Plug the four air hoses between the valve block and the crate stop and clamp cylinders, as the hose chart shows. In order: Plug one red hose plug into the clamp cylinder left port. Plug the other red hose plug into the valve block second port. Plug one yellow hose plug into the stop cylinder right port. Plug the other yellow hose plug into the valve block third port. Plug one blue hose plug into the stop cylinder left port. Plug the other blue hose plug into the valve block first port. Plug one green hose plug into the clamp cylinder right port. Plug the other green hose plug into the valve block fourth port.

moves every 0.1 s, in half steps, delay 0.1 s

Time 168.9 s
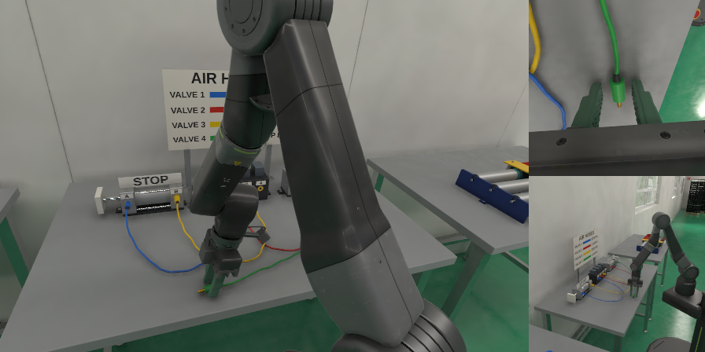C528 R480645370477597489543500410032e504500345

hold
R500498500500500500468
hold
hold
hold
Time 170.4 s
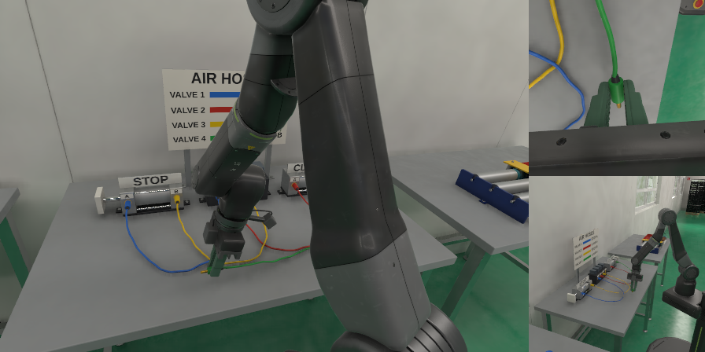C528 R482632374475597492531500405015e513493338

R522468553500532500500
R525486561502534500500
R528496564502536500500
R528498566500536500500
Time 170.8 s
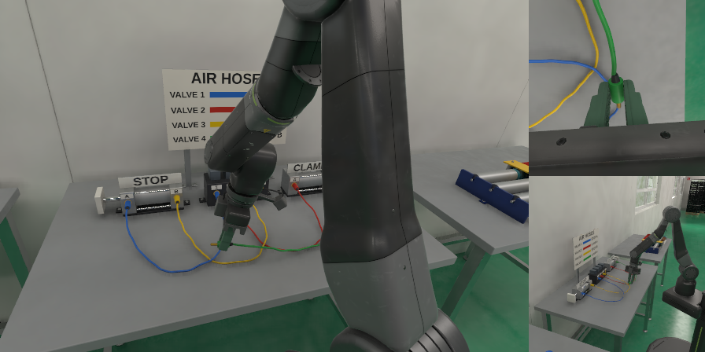C528 R486624386474597498507500400015e520491337

R528500566500536500500
R528500564502534500500
R528498564502534500500
R528498564500536500500
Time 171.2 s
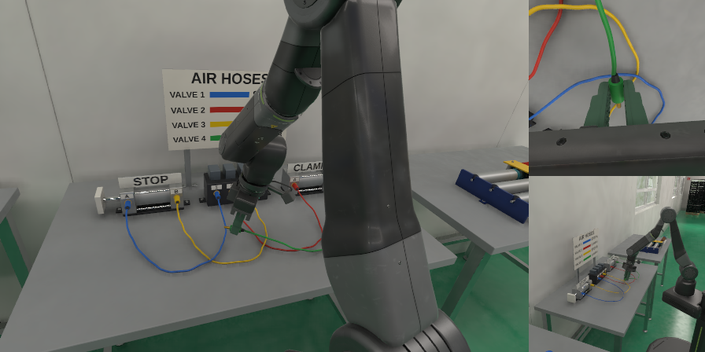C528 R492624401475597505480500402015e521493343

R528498564500536500500
R528498564502534500500
R528498564502534500500
R528500564500536500500
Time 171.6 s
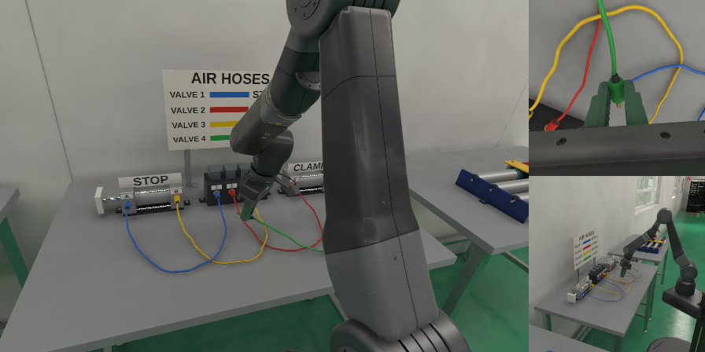C528 R498624415477597512454500411015e523496349

R530498564500536500500
R529498562502536500500
R529498562502534500500
R528498564500534500500
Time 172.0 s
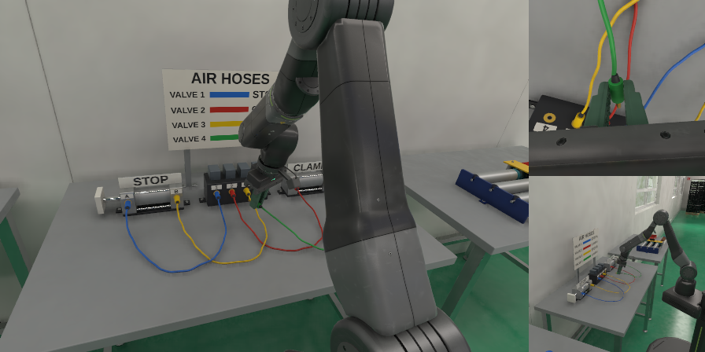C528 R504624430481597517431500427015e524499356

R528498564500536500500
R527500562502536500500
R522508557502532500500
R515520552502528500500
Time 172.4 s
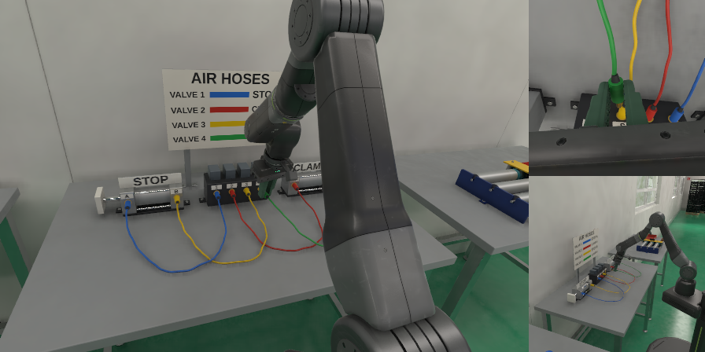C528 R510624445487597522414500449015e525504364

R506536546502524500500
R498544537500520500500
R493534528500512500500
R493518519502506500500
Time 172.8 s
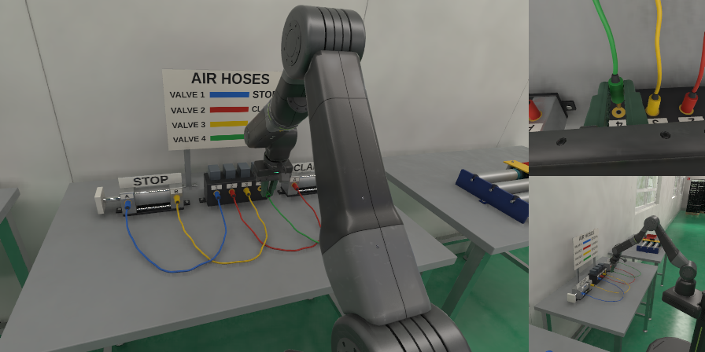C528 R512632455491597524406500466015e523512373

R497506509
hold
hold
hold
hold
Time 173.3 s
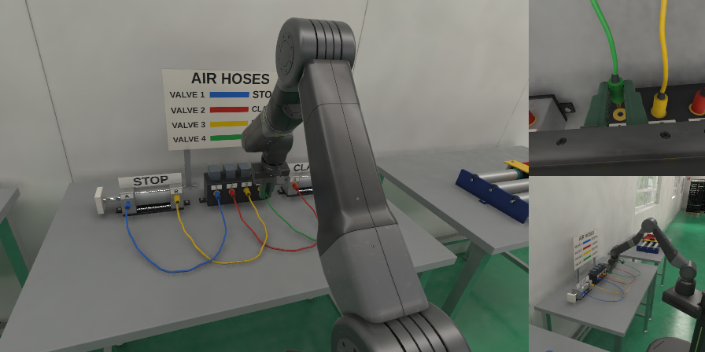C528 R511634458492597525405500468015e521515375

hold
R502496498
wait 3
R499500504
R496500511
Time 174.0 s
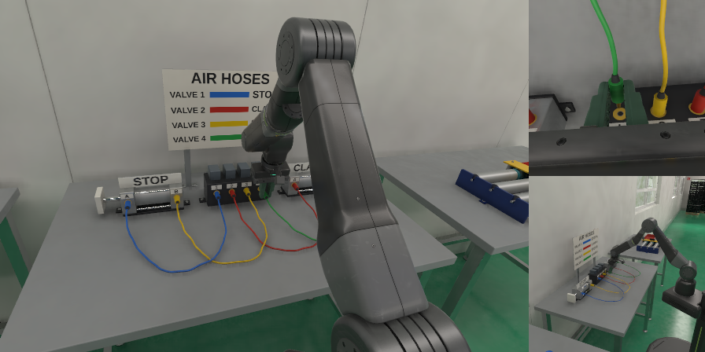C528 R511634458492597525405500468015e521515375

R496500513
R498498511
R498498511
R496498511
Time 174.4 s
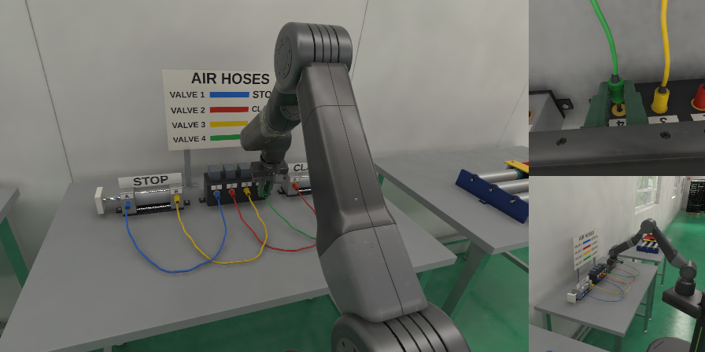C528 R510634461492597525405500468015e521517376

R497498515
R495498519
R494498523
R494498523
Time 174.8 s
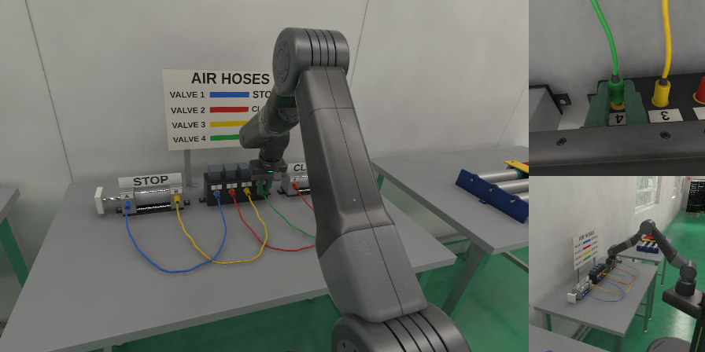C528 R509634464492597524405500468015e520519378

R494498521
hold
R499498506
R502498500
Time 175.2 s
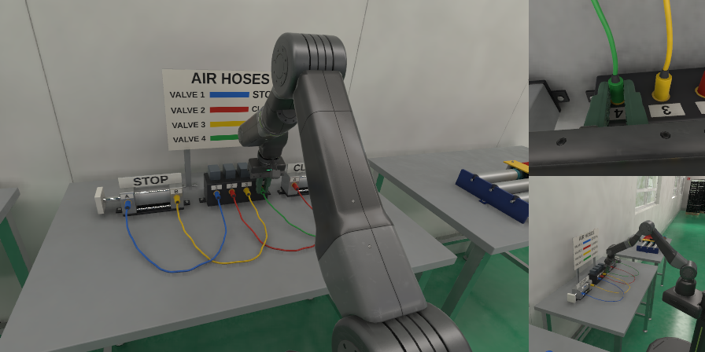C528 R508634465492597523405500468015e520521379

R503498495
R503498495
R503498495
hold
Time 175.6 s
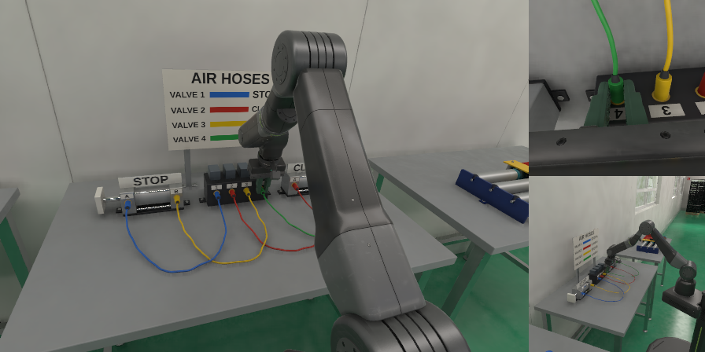C528 R508634465492597525405500468015e520519379

hold
R503498495500500500517
hold
hold
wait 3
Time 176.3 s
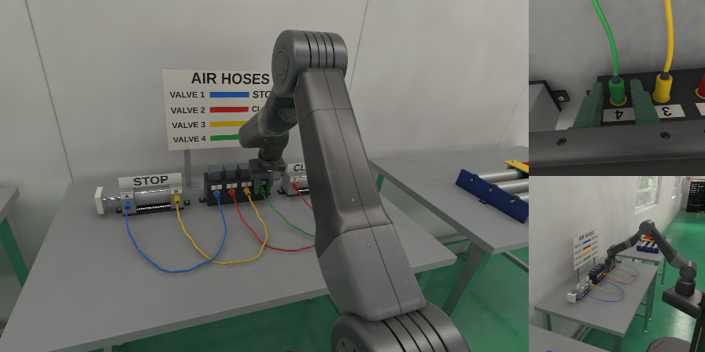C528 R508634465492597525405500468032e520519379

R501490496
R503472493
R506448487500500500504
R509428480
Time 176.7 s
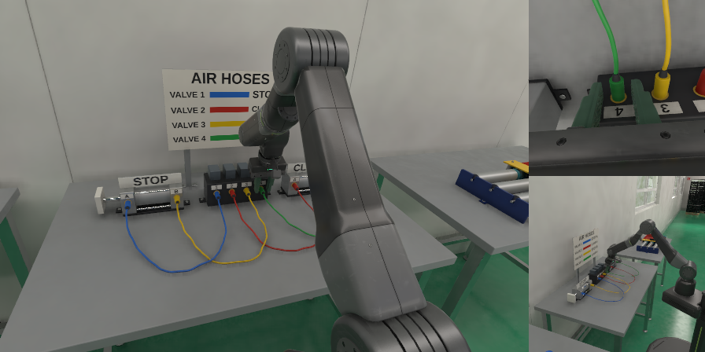C528 R509632465492597525405500468032e521518377

R512420467500500500522
R516422452
R518426444500500500539
R520432444
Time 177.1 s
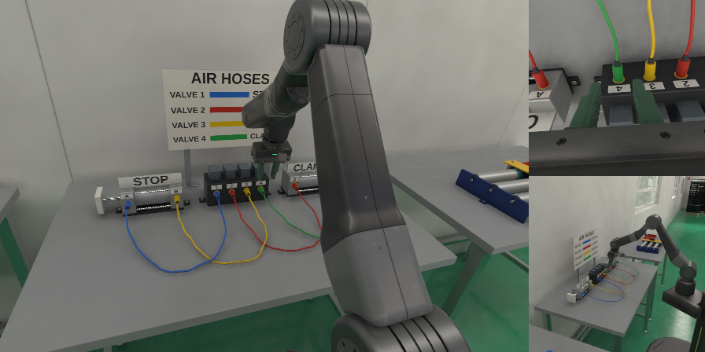C528 R510618459492597525405500468035e524507367

R520444450498500500512
R515456461
R508472476
R504488487500500500500
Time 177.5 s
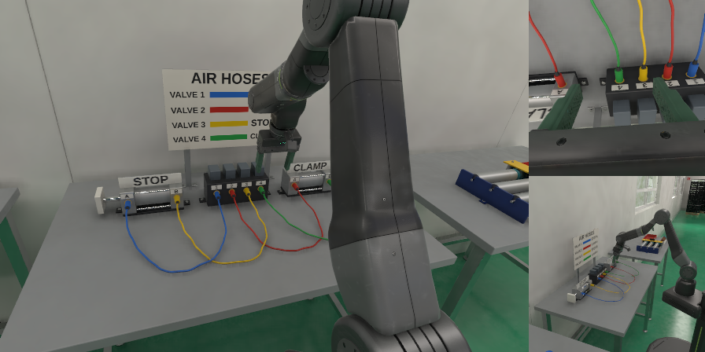C528 R514603447492597525405500468080e528497355

hold
hold
hold
hold
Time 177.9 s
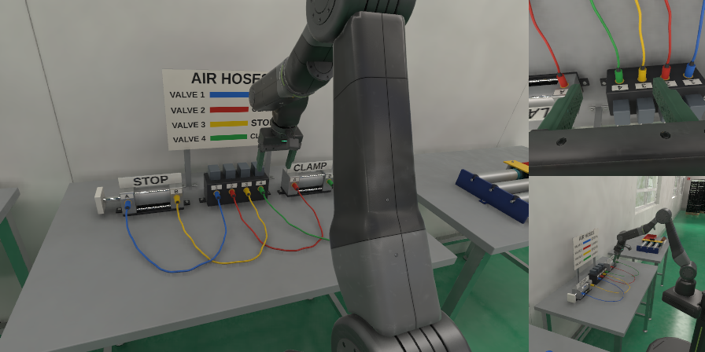C528 R515602446492597525405500468080e529496353

hold
hold
hold
hold
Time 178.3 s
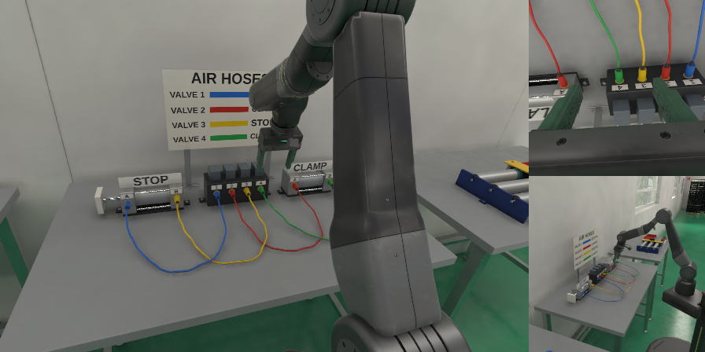C528 R515602446492597524405500468080e529496353

hold
hold
hold
hold
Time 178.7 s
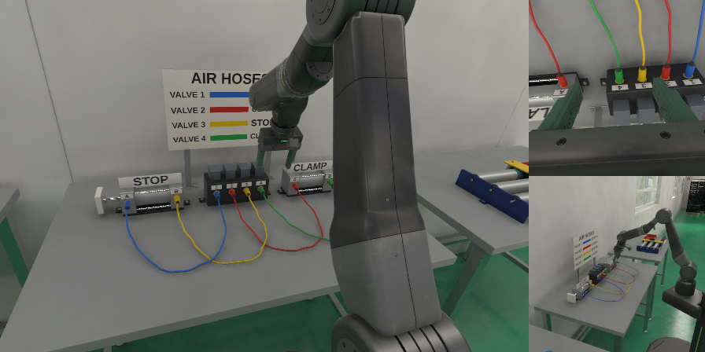C528 R515602446492597524405500468080e529496353

done
